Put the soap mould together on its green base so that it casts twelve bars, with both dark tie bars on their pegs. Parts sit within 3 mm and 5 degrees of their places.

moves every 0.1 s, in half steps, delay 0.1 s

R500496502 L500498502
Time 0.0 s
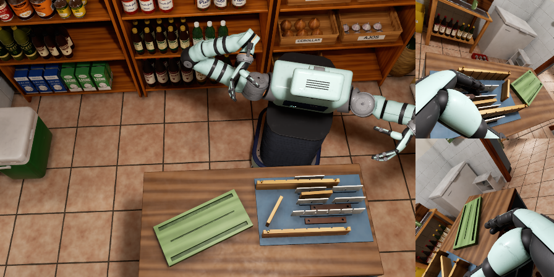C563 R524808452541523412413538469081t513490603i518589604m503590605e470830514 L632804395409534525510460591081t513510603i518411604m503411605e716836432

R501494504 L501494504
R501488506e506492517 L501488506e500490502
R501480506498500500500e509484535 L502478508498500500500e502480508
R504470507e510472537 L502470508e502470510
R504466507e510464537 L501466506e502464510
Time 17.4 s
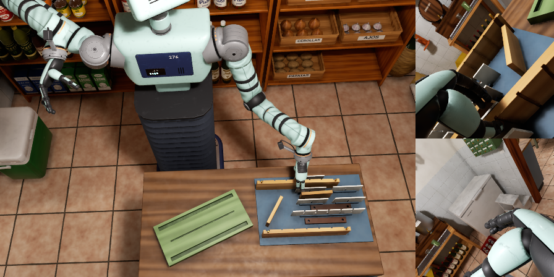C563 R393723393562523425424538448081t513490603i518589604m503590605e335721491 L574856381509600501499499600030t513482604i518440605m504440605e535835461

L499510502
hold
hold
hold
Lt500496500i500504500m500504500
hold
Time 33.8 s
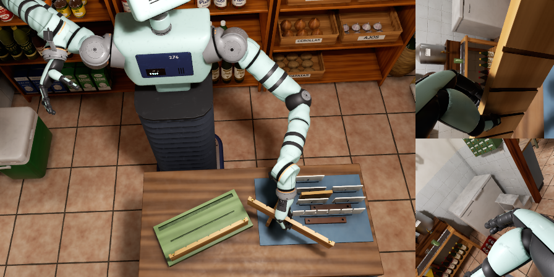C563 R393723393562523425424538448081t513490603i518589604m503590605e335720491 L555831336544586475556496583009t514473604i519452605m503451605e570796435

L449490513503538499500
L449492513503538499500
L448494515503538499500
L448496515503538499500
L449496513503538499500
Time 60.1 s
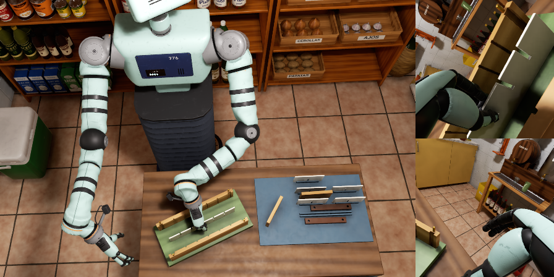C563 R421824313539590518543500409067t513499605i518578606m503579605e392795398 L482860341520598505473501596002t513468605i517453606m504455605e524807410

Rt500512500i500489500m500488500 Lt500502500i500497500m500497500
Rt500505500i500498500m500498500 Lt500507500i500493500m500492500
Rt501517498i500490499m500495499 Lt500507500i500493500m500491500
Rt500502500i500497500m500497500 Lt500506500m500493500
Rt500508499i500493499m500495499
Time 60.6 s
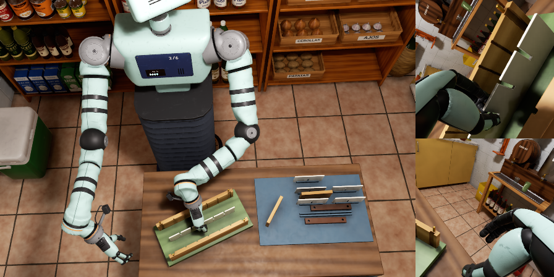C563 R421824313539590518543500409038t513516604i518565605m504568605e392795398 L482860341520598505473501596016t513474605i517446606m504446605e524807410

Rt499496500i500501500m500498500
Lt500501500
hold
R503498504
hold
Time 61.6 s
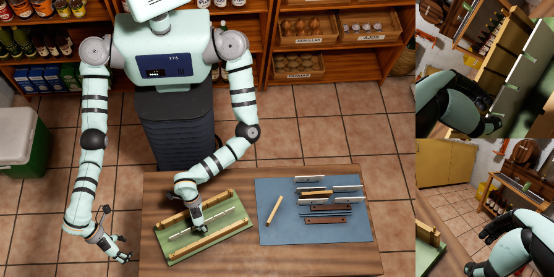C563 R421825313539590518543500409039t512514604i518565605m504565605e392795398 L482853341520598505474501596020t513477605i517444606m504444605e527805410

R503496504 L579448498501506494500e564474501
R504496505 L598472499501506494500e573480513
L605492505503504495500e574486523
R503498504 L606498510503504495500e573486529
R502498505 L606500515502506492500e574484536
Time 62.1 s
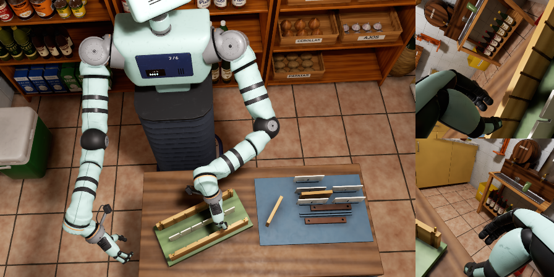C563 R422825313538590518543500409039t512514604i518565605m504565605e392795398 L506844341525597505479500598020t513477605i517444606m504444605e547800415

R502496505 L603502520502506492500e572482540
L602502526501506494500e569480545
L601500533501506494500e566478550
R500496504 L599500536501504494500e562474553
R502498505 L597502540501504494500
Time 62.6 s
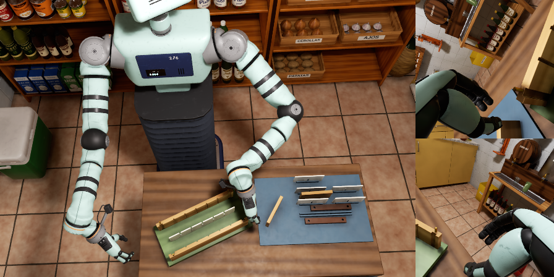C563 R422825313538590518543500409039t512514604i518565605m504565605e392795398 L535845348531595504485501599020t513477605i517444606m504444605e567794428

R511500509 L594500545501506494500
R532506517 L593500551502506492500
R554512530 L591500555502504492500
R576518540e515544527 L590500556501504494500
R591522546e503540527 L585500561501506494500
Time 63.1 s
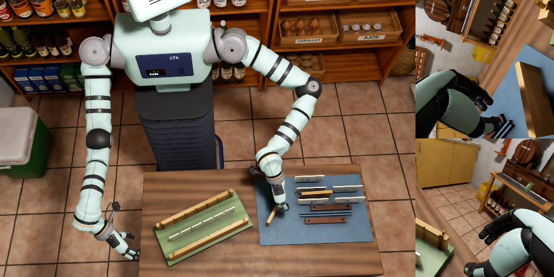C563 R434828319538591518542500409039t512514604i518565605m504565605e396803402 L564846363538592503490500600020t513477605i517444606m504444605e581784447

R594526549500500500500e501532523 L583500564501506494500
R592526548498500499500e499522518 L582500566501506494500
R591530546e499514511 L579502568501506494500
R584538542e501506503 L573508567501504494500
R566554534e498502499 L562518562501504494500
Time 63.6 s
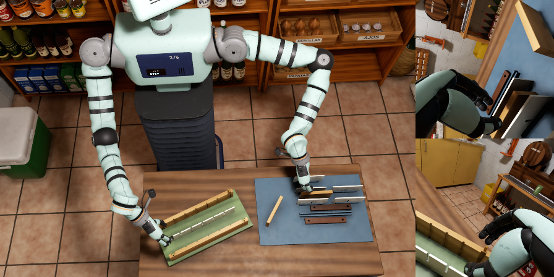C563 R458836330538591517542500409039t512514604i518565605m504565605e396809407 L585847379543590501496500600020t513477605i517444606m504444605e588769463

R542560523e500498500 L546526548
R517556511e505502503 L524534527
R501540503 L506530510
R497520501 L498514504
L499500502
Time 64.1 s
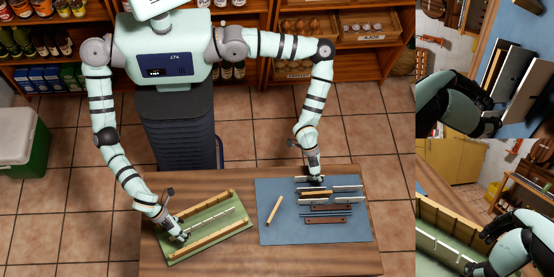C563 R467850334538591518542500409039t512514604i518565605m504565605e397810407 L594856387545589501497500600020t513477605i517444606m504444605e588770467

R496496503
hold
hold
L496496503
R496498500 L495494502
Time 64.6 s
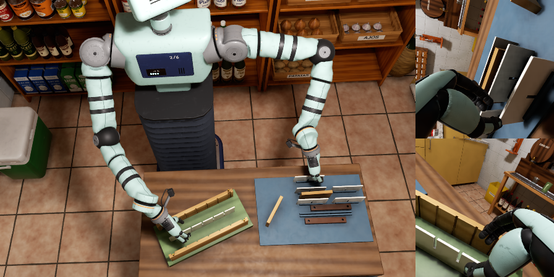C563 R466850334538591517542500409039t512514604i518565605m504565605e397810407 L594856387545589501497500600020t513477605i517444606m504444605e588770467

L493494501
hold
hold
R498500504 L499500502
R499516502 L499516502
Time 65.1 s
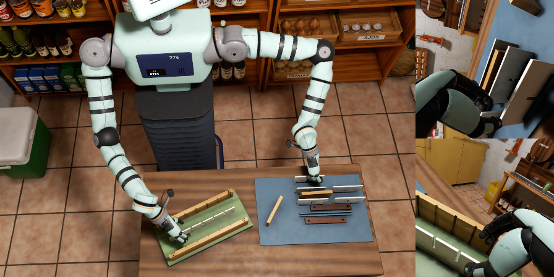C563 R466850334538591517542500409039t512514604i518565605m504565605e397810407 L593856387545589501497500600020t513477605i517444606m504444605e588770467

R500532500500498500500 L500530504499502497500
R500538500 L500534504
R500536500 L499530502500500500500
R499522502 L497514501
L496500503
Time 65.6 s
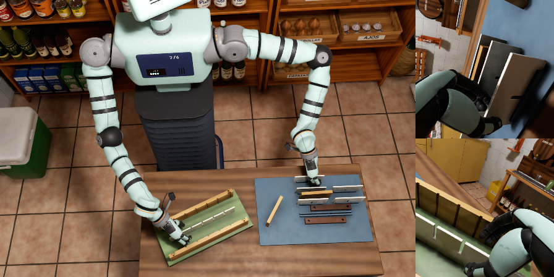C563 R467859333538591518543500410039t512514604i518565605m504565605e400810408 L594864387545589501498500600020t513477605i517444606m504444605e587778466

hold
R496496503
Rt500502500i500498500m500498500 Lt500497500i500504500m500503500
Rt500504500i500495500m500496500 Lt500495500i500506500m500505500
Lt500495500i500506500m500505500
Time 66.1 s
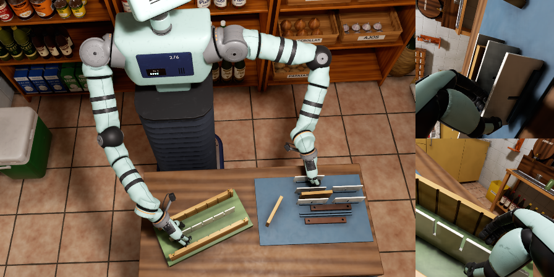C563 R467860333538591518543500410037t512514604i518564605m504564605e400810408 L593864387545589501498500600017t513476605i517446606m504446605e587778466

Rt500504500i500496500m500496500 Lt500495500i500507500m500505500
Rt500504500i500496500m500496500 Lt500495500i500507500m500505500
Ri500496500m500496500 Lt500495500i500507500m500505500
Rt500503500i500496500m500496500 Lt500495500i500506499m500505500
Rt500503500i500496500m500496500 Lt499500500i500503499m500505500
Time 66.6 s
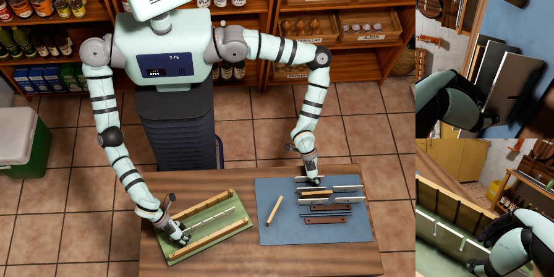C563 R467859333538591518543500410025t513520604i518557605m504558605e400810408 L593864387545589501498500600003t513469605i518455606m504453606e587778466

Rt500503500i500496500m500496500 Lt500496498i500505498m500501499
Rt500503500i500496500m500496500 Lt501491497i500506498
Rt500503500i500495500m500496500 Lt501488496i500507498m500500499
Rt500504500i500495500m500496500 Lt501490497m500501499
Ri500495500m500496500 Li499508497m500503499
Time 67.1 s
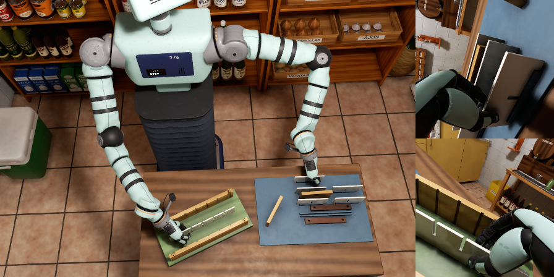C563 R467860333538591518543500410015t513524604i518551605m504552605e400810408 L593864387545589501498500600000t513468604i519456606m504454605e587778466

Rt500504500i500495500m500496500
Rt500503500i500495500m500496500 Lm500502499
Rt500504500i500495500m500496500
Rt500504500m500496500
Rt500504500m500496500
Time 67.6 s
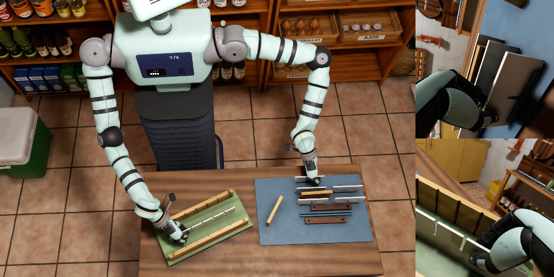C563 R467860333538591518543500410004t513529604i518544606m504546605e400810408 L593864387545589501498500600000t513468604i519456606m504455605e587778466

Rt500501500i500498499m500501500
Rt500504498i500495498m500500499
Rt501508497i499493497m500499499
hold
L499494502
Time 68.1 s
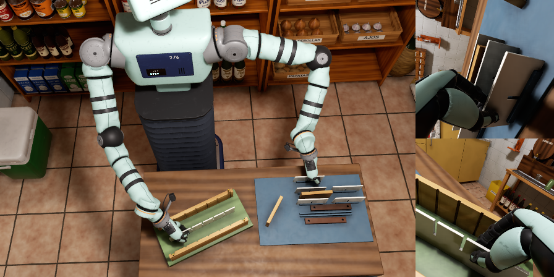C563 R467860333538591518543500410001t513530604i518543605m504544604e400810408 L593864387545589501498500600000t513468604i519456606m504455605e587778466

L499480502
L496464503
L498446504
L498434504
L499436502
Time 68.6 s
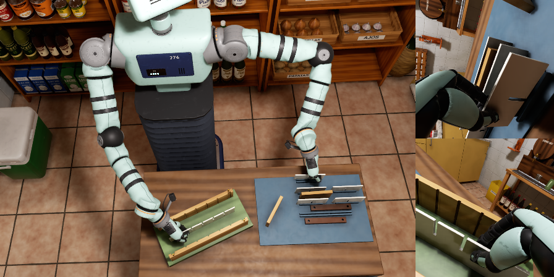C563 R467860333538591518543500410001t513530604i517543605m504544604e400810408 L593855387545589501498500600000t513468604i519456606m504454605e588768467

L497446501
L497468501
hold
hold
hold
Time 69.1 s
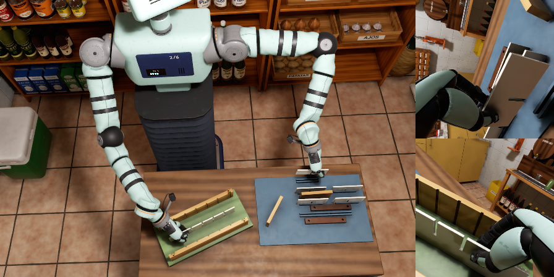C563 R467860333538591518543500410001t513530604i517543605m504544604e400810408 L593847387545589501498500600000t513468604i519456606m504454605e588763468

L477482483502510501500
L455466462503520499500
L441458449505526498500
L432458445504530500500
L429464443504532500500
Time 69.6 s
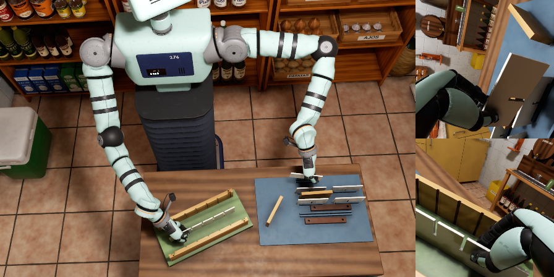C563 R467860333538591518543500410001t513530604i517543605m504544604e400810408 L582839376545589495516497599000t513468604i519456606m504454605e588763462

L424472442504532500500
R498496504 L418482446505530498500e489524446
L416492449505530498500
L413494450505532498500t502491497i498508497
L411494454503532499500
